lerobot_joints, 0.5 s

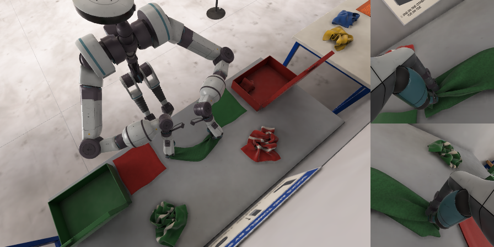R joints 67 40 -74 122 20 -110 107, 586 -136 847, 0 -1 -100, 76 -65 1, 0, tips 19 52 152, 30 60 154, 4 60 154. L joints 63 44 -63 115 20 -84 74, 670 156 848, 2 1 -100, -98 -21 -2, 0, tips 18 -41 154, 30 -60 154, 5 -60 154. Torso joints 499. Base. Camera 948 -192 1988, -38 20 -90, 59 80 -7
{"right_j1.pos": 67.1, "right_j2.pos": 40.1, "right_j3.pos": -73.6, "right_j4.pos": 121.7, "right_j5.pos": 20.0, "right_j6.pos": -109.7, "right_j7.pos": 107.3, "right_grip.pos": 0, "right_thumb_x.pos": 18.9, "right_thumb_y.pos": 51.6, "right_thumb_z.pos": 152.4, "right_index_x.pos": 29.7, "right_index_y.pos": 59.7, "right_index_z.pos": 153.8, "right_middle_x.pos": 3.5, "right_middle_y.pos": 60.2, "right_middle_z.pos": 154.1, "left_j1.pos": 62.8, "left_j2.pos": 44.4, "left_j3.pos": -63.1, "left_j4.pos": 115.3, "left_j5.pos": 20.0, "left_j6.pos": -84.1, "left_j7.pos": 73.9, "left_grip.pos": 0, "left_thumb_x.pos": 18.2, "left_thumb_y.pos": -41.3, "left_thumb_z.pos": 153.6, "left_index_x.pos": 30.4, "left_index_y.pos": -59.8, "left_index_z.pos": 154.0, "left_middle_x.pos": 5.4, "left_middle_y.pos": -59.8, "left_middle_z.pos": 154.1, "t1.pos": 499.4, "forward.pos": 0.0, "left.pos": 0.0, "turn_left.pos": 0.0}

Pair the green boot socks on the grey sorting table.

{"right_j1.pos": 67.1, "right_j2.pos": 40.1, "right_j3.pos": -73.7, "right_j4.pos": 121.7, "right_j5.pos": 19.9, "right_j6.pos": -109.8, "right_j7.pos": 107.3, "right_grip.pos": 36, "right_thumb_x.pos": 21.9, "right_thumb_y.pos": 26.9, "right_thumb_z.pos": 153.7, "right_index_x.pos": 30.0, "right_index_y.pos": 95.1, "right_index_z.pos": 153.4, "right_middle_x.pos": 5.7, "right_middle_y.pos": 88.8, "right_middle_z.pos": 154.5, "left_j1.pos": 62.8, "left_j2.pos": 44.4, "left_j3.pos": -63.1, "left_j4.pos": 115.3, "left_j5.pos": 20.0, "left_j6.pos": -84.1, "left_j7.pos": 73.9, "left_grip.pos": 35, "left_thumb_x.pos": 22.0, "left_thumb_y.pos": -26.3, "left_thumb_z.pos": 153.5, "left_index_x.pos": 29.6, "left_index_y.pos": -90.3, "left_index_z.pos": 154.1, "left_middle_x.pos": 5.4, "left_middle_y.pos": -89.7, "left_middle_z.pos": 154.5, "t1.pos": 499.4, "forward.pos": 0.1, "left.pos": 0.0, "turn_left.pos": 0.0}
